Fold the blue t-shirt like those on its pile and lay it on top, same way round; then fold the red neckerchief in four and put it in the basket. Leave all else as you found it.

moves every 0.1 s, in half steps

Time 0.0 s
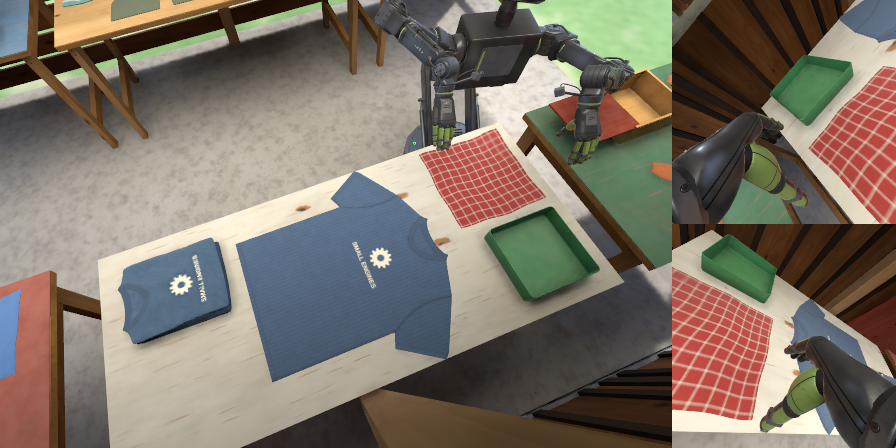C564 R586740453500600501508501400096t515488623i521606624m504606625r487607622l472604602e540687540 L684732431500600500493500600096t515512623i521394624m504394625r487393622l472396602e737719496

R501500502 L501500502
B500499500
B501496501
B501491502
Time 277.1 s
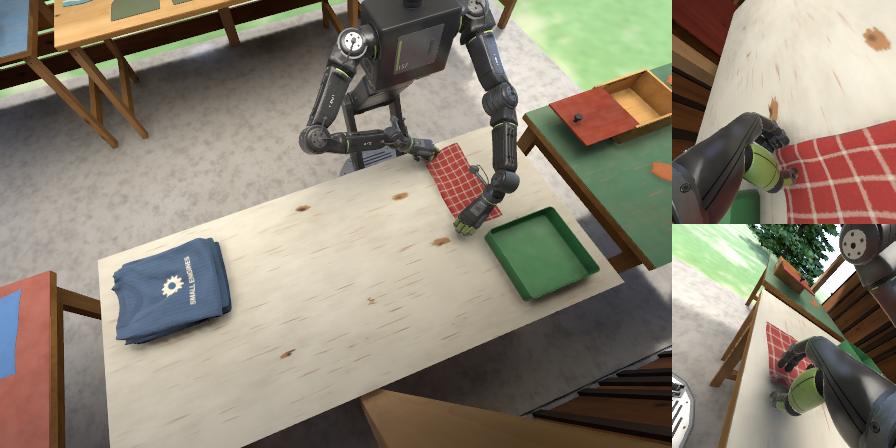C564 R577778457525597503596475511038t515520625i524573625m507574625r490540566l478539559e474715430 L604777383509599506578489561038t515480624i521427625m504427626r488426621l472425609e629713466

R470498489498500507500t500494500 L472496495
R477484488498504510500t500496500 L477480498500496503500
R488464492499508511500t500501500e503462485 L490456503497492503500
R498450494499512514500t500504500e510462481 L499442508495488504500e557492515
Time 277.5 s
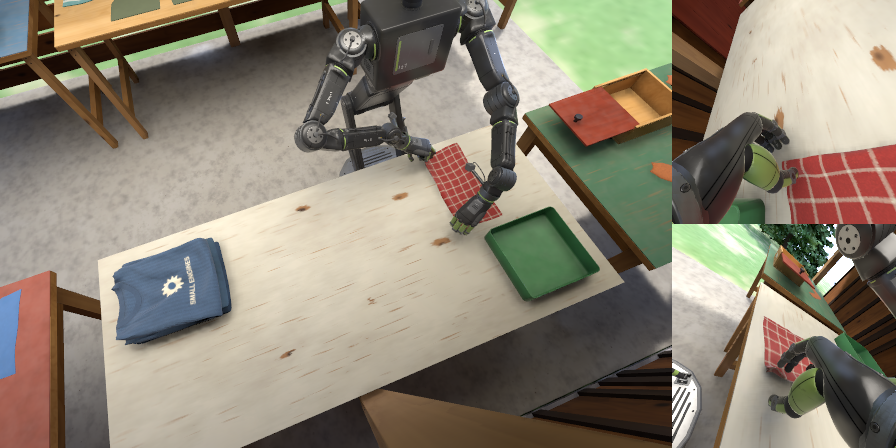C564 R573773454517599501598483507042t515516625i524573625m507574625r490540566l478539559e472708428 L600770383507600506576491565038t515480624i521427625m504427626r488426621l472425609e630712466

R502442493500514516500t500505500 L500442513497486505500e554488515
R501442489500516513500 L503450516498486504500e547488515
R500450484501518510500 L512456521498486501500
R500460479501520507500 L522464529500484500500
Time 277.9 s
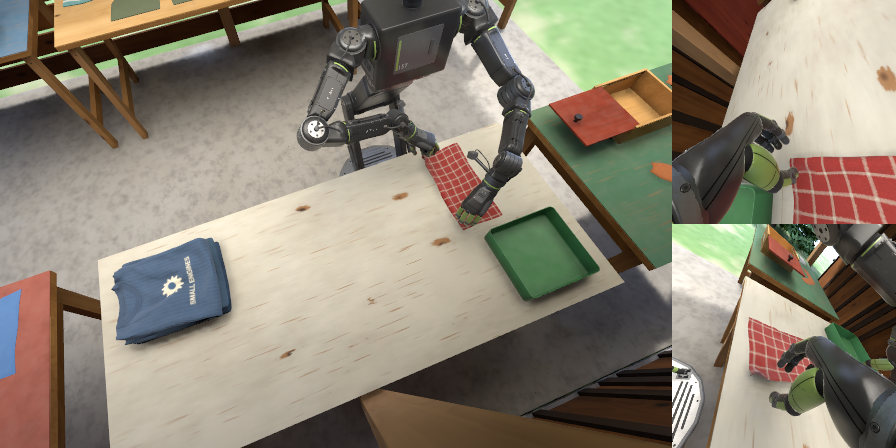C564 R572761451508600500599492494038t515520625i524573625m507574625r490540566l478539559e474701425 L602760386505600505568493573038t515480624i521427625m504427626r488426621l472425609e642710470

R502464475501520507500 L529468538500484500500
R503466469501520507500 L537472544500484500500
R504466465502520506500 L546474548501484502500
R505470462502520506500 L548474551501484502500
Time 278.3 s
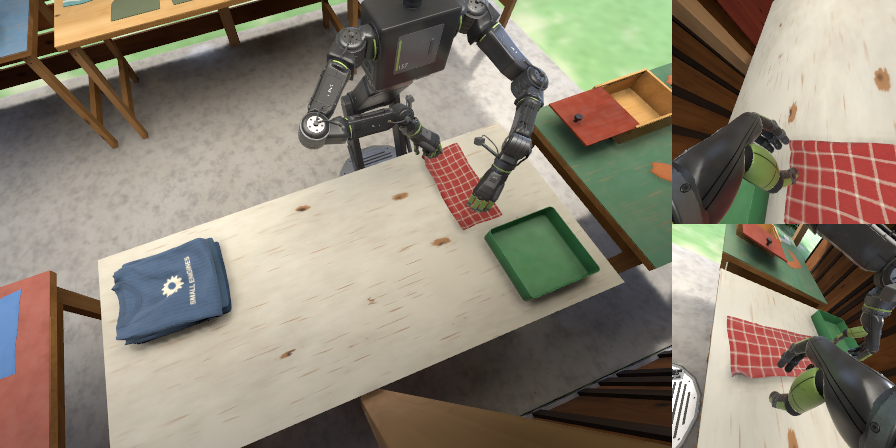C564 R573753444504600501598497478038t515520625i524573625m507574625r490540566l478539559e475696423 L611753396504600505559493581038t515480624i521427625m504427626r488426621l472425609e655709478

R506470461500520506500 L551474554500484500500
R509472461500520506500 L551476554500484500500
R509474461501520507500 L554478554503484500500
R510476463502520506500 L551478554503484500500e545482551
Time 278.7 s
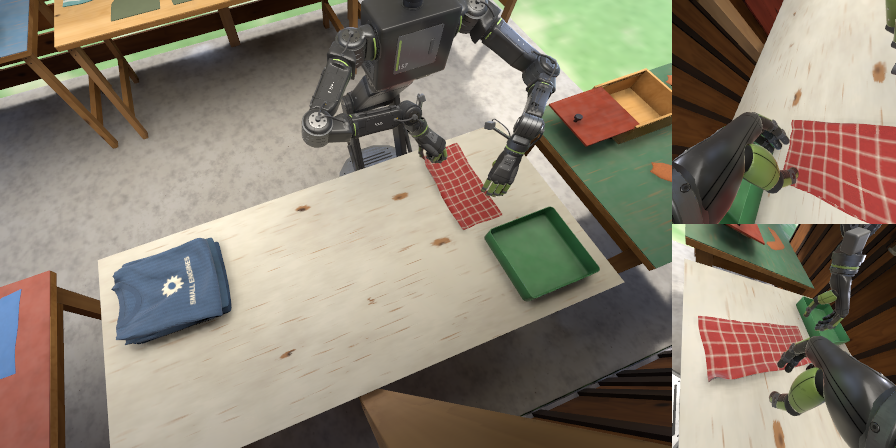C564 R575747435499600501593502464038t515520625i524573625m507574625r490540566l478539559e478692421 L622748407503600506548493587038t515480624i521427625m504427626r488426621l472425609e667708490

R512476464501520504500 L544476552500484500500
R512476464501522504500e525478492 L540476550500482500500
R513476463501522504500e525478492 L538476549503478500500
R514478464501520504500e522482492 L537476547503478500500
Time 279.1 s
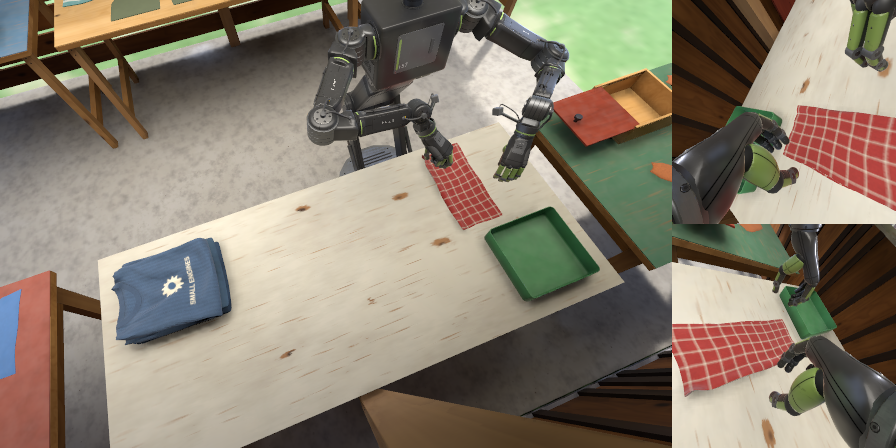C564 R577742426496600503586505449038t515520625i524573625m507574625r490540566l478539559e483687420 L631742418502600507534493594038t515480624i521427625m504427626r488426621l472425609e675704502

R513480463503520503500e523482493 L536478548503478500500
R513480463503520503500e523482493 L534478550504478499500
R513480463503520503500e522486495 L534478550503478497500
R513482466503518503500 L532480547502480499500
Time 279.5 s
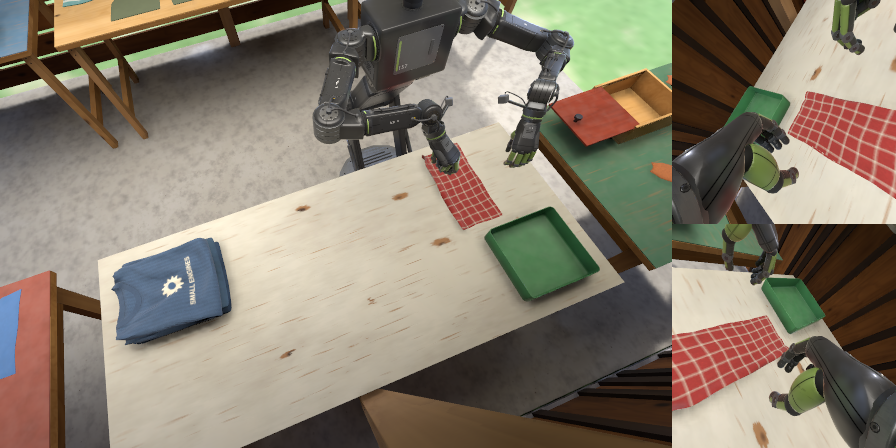C564 R581737418494600506577509437038t515520625i524573625m507574625r490540566l478539559e488684418 L639738429502600509518491598038t515480624i521427625m504427626r488426621l472425609e680701512

R511486470500516503500 L525484539503484500500
R508492478500512503500 L520490533503486500500
R504494483501510502500 L512490524502490499500
R502496490 L507494515502494499500
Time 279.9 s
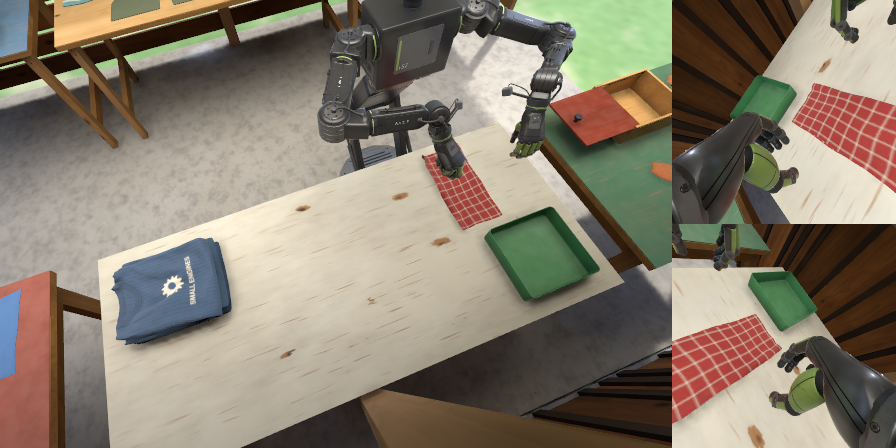C564 R582735413493599508571511430038t515520625i524573625m507574625r490540566l478539559e491682418 L643735435501599510509490599038t515480624i521427625m504427626r488426621l472425609e682698519

hold
hold
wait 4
R497500503
hold
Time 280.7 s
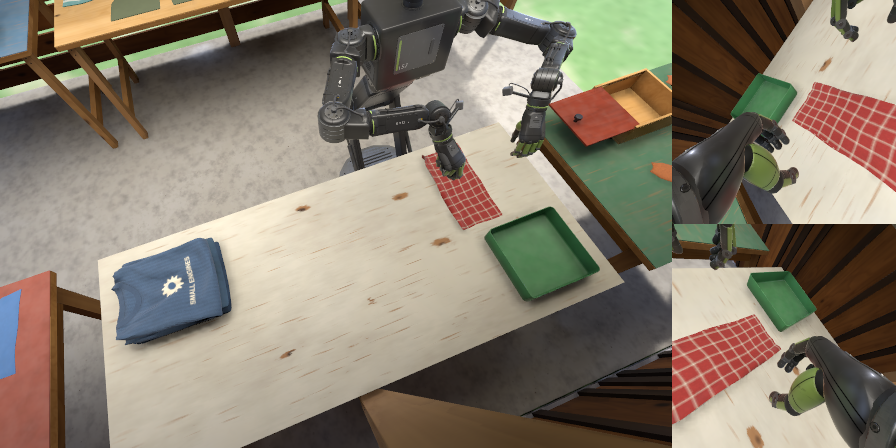C564 R582735413493599508571511430038t515520625i524573625m507574625r490540566l478539559e491682418 L644735435501599511508489599038t515480624i521427625m504427626r488426621l472425609e683698520

hold
R498502501
hold
Rt500497500i500505501m500502500r500500501
R498500501t500487501i499516502m499510501r500498512l501499504
Rt500476500i498523501m499521501r498512541l501501526
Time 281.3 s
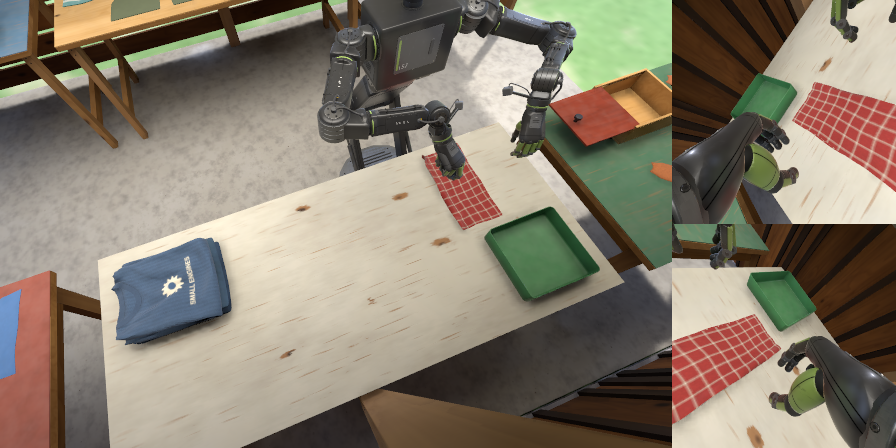C564 R582735413493599508571511430046t515517625i524579627m506576626r490539569l479539560e491682418 L644735435501599511508489599038t515480624i521427625m504427626r488426621l472425609e683698520

Rt500472498i498526498m498524501r497546554l497524546
Rt500479497i498518497m498523499r497564541l492559540
Rr499555515l492562517
Rl497539498
